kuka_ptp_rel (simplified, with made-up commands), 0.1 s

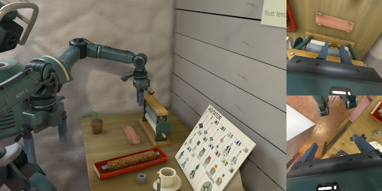R joints 105 27 -79 126 111 -96 102, 283 -58 276, 0 0 -100, 0 100 0, 110. L joints 59 114 -70 98 101 -80 26, 240 615 175, 0 0 -100, -65 76 0, 34. Torso joints 247. Base. Camera 809 -575 675, -40 86 -33, 91 42 1

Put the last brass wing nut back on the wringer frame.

L: PTP_REL {A1 -0.59, A2 -3.12, A3 3.74, A4 -0.58, A5 -1.28, A6 -2.97, A7 6.33}
L: GRIP(0.0)
